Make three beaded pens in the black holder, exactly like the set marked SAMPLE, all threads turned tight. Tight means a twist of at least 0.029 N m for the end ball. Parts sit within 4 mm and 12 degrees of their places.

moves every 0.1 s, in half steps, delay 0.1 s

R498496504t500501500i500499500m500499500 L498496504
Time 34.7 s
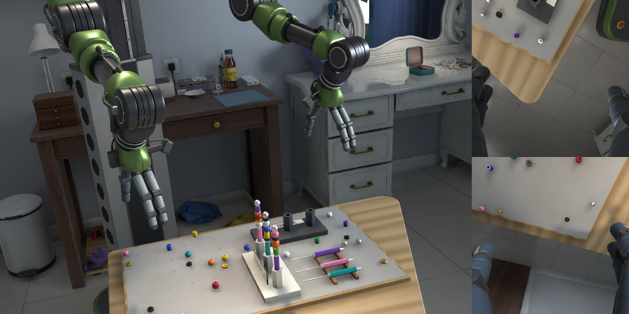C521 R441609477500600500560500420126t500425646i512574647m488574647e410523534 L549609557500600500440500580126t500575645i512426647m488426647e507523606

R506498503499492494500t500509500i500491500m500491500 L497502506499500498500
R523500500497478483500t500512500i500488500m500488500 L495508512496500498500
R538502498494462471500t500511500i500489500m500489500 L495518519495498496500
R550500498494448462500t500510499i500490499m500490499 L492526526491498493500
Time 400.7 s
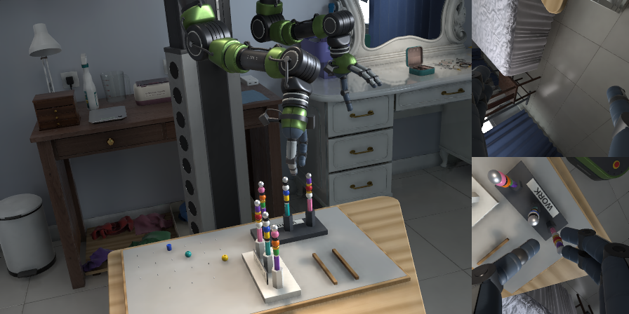C521 R523615530499599515520485597023t500479646i512520647m488520646e473548605 L588603631538576447460565564126t500575645i512426647m488426647e523556719

R470496488510416494500
R473498490510420494500
R482504492509434495500
R488506495507448496500
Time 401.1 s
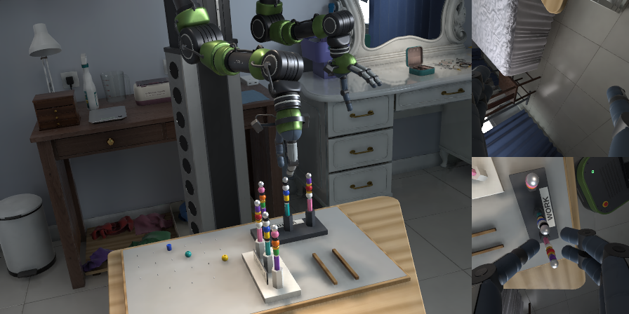C521 R519614528494598520478479595023t500479646i512520647m488520646e469549605 L588603631538576447460565564126t500575645i512426647m488426647e523556719

R493506500503468498500
hold
hold
hold
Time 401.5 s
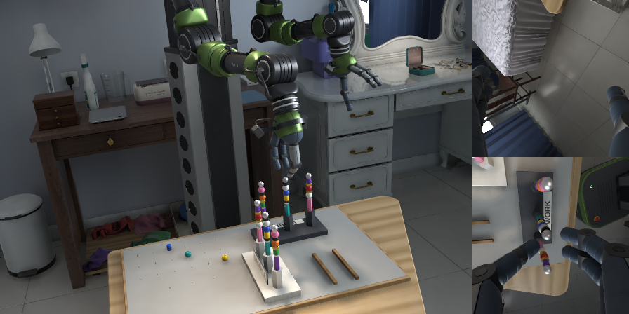C521 R518615528492598521464478591023t500479646i512520647m488520646e469549604 L588603631538576447460565564126t500575645i512426647m488426647e523556719

hold
hold
R498516501
R499532498501500502500
R499538498
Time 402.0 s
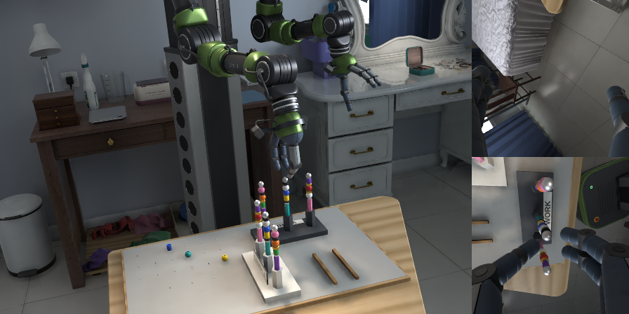C521 R518617528492597521464478591023t500479646i512520647m488520646e469549604 L588603632538576447460565564126t500575645i512426647m488426647e523556719

R499534498
R498522501
hold
hold
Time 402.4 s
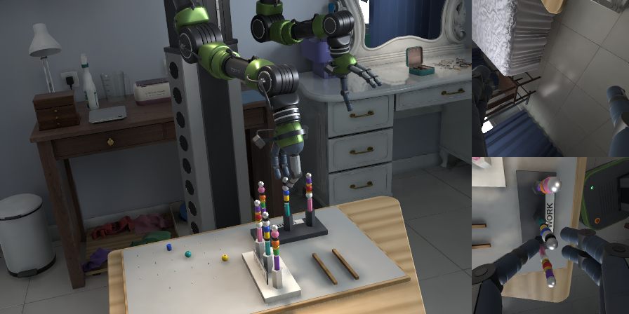C521 R518622527491597521464477591023t500479646i512520647m488520646e469548603 L588603631538576447460565564126t500575645i512426647m488426647e523556719

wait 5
R500500500
hold
hold
hold
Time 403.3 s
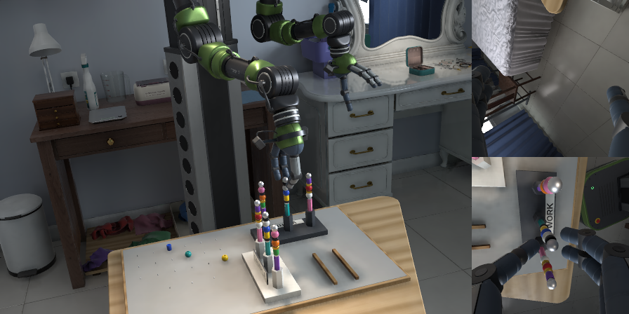C521 R518622527491597521464477591023t500479646i512520647m488520646e470548602 L588603631538576447460565564126t500575645i512426647m488426647e523556719

Rt500505500i500495500m500496500
R499498503
Rt500505500i500495500m500495500
Rt500506500i500495500m500495500
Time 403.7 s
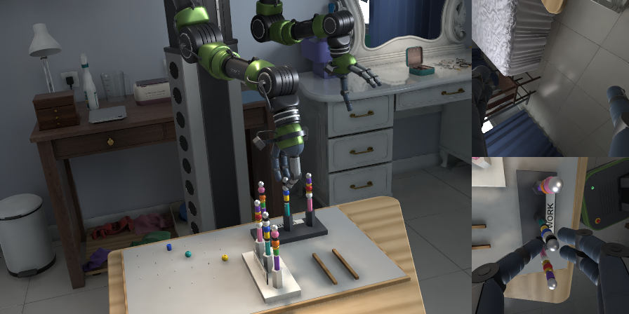C521 R518622527491597521464477591015t500484646i512515647m488516646e470548602 L588603631538576447460565564126t500575645i512426647m488426647e523556719

Rt500505500i500495500m500495500
Rt500506500i500495500m500495500
Rt500506500i500494500m500495500
Rt500501500i500494500m500495500
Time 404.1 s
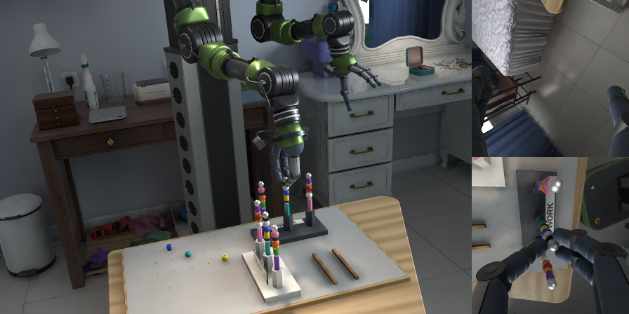C521 R518622527491597521464477591004t500489646i512511647m488511647e470548602 L588603631538576447460565564126t500575645i512426647m488426647e523556719

Rt500502499i500498499m500499500
Rt500505497i500496497m500497498
Rt500508496
Rt500507497i500495498m500496498
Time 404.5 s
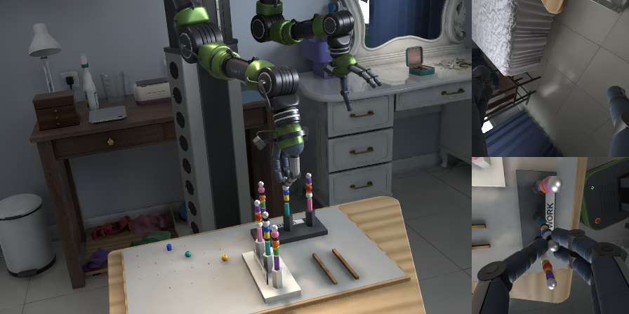C521 R518622527491597521464477591002t500490645i512510646m488510646e470548602 L588603631538576447460565564126t500575645i512426647m488426647e523556719

R498498501500506500500
R498498501500530500500
R497498502500562500500
R496496505500598500500
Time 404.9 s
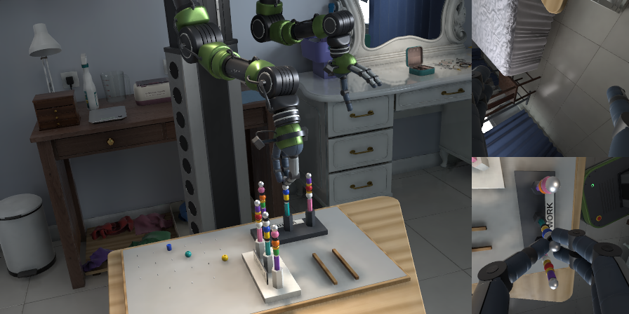C521 R518622527494597522476477594001t500491645i512510647m488510646e470548602 L588603631538576447460565564126t500575645i512426647m488426647e523556719

R494496506500626500500
R494496506500642500500
R493498504498650501500
R493498504498652501500
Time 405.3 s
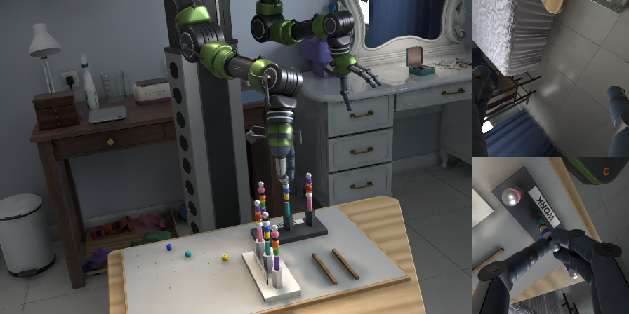C521 R518622529510597522541476588001t500491645i512510647m488510646e471547602 L588603631538576447460565564126t500575645i512426647m488426647e523556719

R493498504498654501500
R495498503499654503500
R494498506499654503500
R496498505499654503500
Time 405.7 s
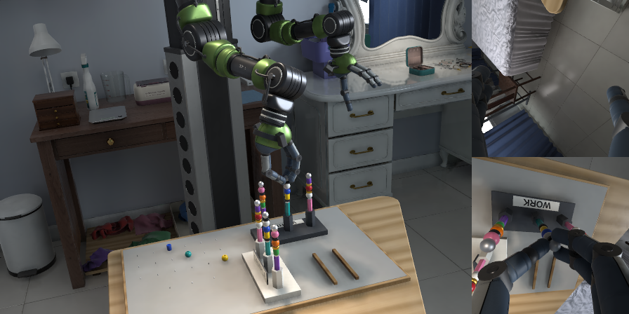C521 R518622529522597507592477530001t500491645i512510647m488510646e473546599 L588603631538576447460565564126t500575645i512426647m488426647e523556719

R497498506501654502500
R498496508501654502500
R498498508501654502500
R500496507501654502500
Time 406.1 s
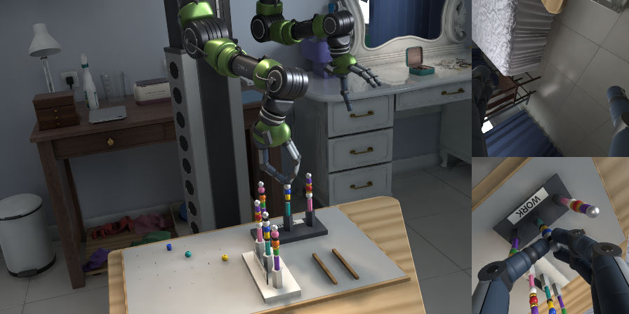C521 R518622529520597489585477453001t500491645i512510647m488510646e474544597 L588603631538576447460565564126t500575645i512426647m488426647e523556719

R501498506503654501500
R503498505503654501500
R503498505503654501500
R505498504503654501500
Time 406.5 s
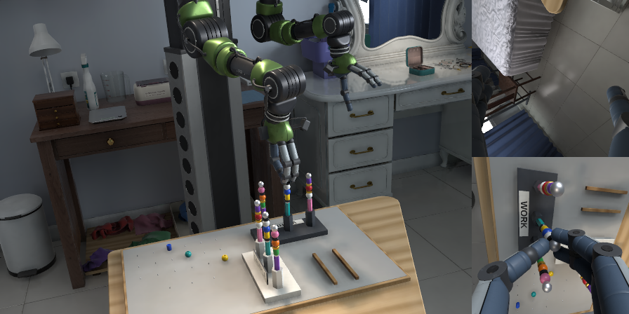C521 R518622529505597478524477406001t500491645i512510647m488510646e473544596 L588603631538576447460565564126t500575645i512426647m488426647e523556719

R505498504502656499500
R504498502502656499500
R504498502502656499500
R504498500502654499500
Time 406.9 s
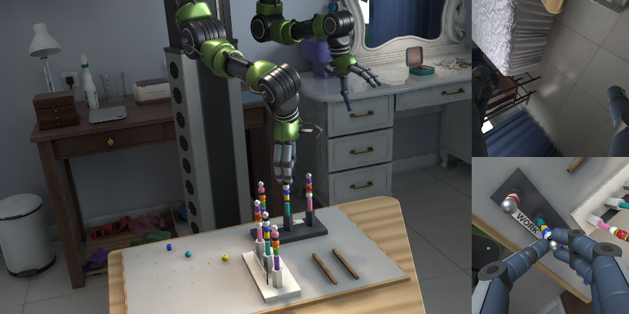C521 R519622529487597481447477418001t500491645i512510647m488510646e472545597 L588603631538576447460565564126t500575645i512426647m488426647e523556719

R504498500499654498500
R503498498499654498500
R502498496499654498500
R501498497499654498500
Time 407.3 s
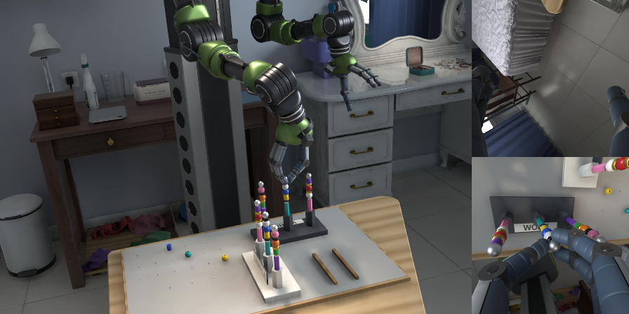C521 R519622529477597496404476483001t500491645i512509647m488510646e470547600 L588603631538576447460565564126t500575645i512426647m488426647e523556719

R500498496499652498500
R501498497499638498500
R500498496498618497500
R501498497499580498500
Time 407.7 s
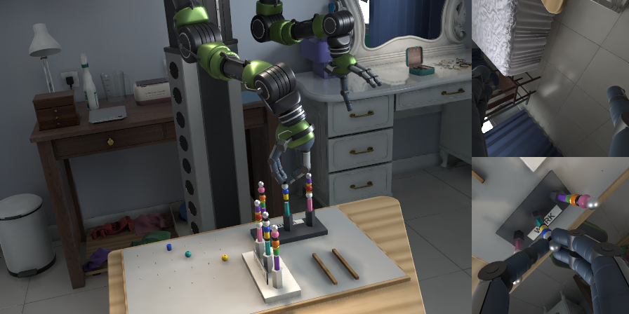C521 R519622528481597513419476553001t500491645i512509647m488510646e469548602 L588603631538576447460565564126t500575645i512426647m488426647e523556719

R500498500497546499500
hold
hold
hold
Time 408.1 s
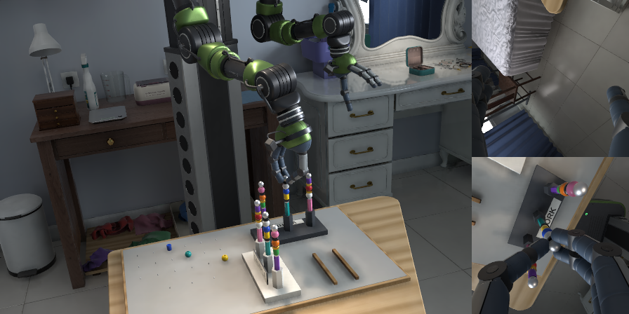C521 R519622528484597516431477568001t500491645i512509647m488510646e469548602 L588603631538576447460565564126t500575645i512426647m488426647e523556719

R498498501500500500500
hold
Rt500502499i500498499m500499499
Rt500495500i500504500m500504500
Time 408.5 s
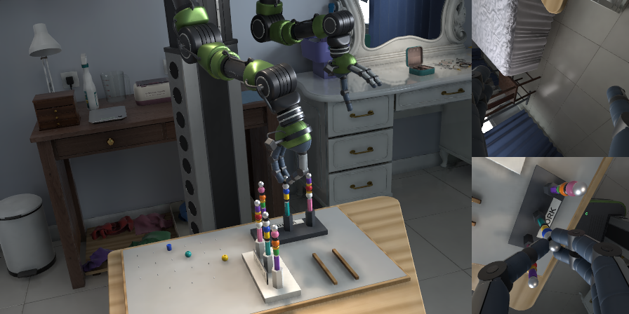C521 R519622528484597516431477568001t500491645i512510647m488510646e469548602 L588603631538576447460565564126t500575645i512426647m488426647e523556719

R499498503t500491501i500508500m500507501
Rt500491501i500508500m500507501
hold
Ri500502500m500502500
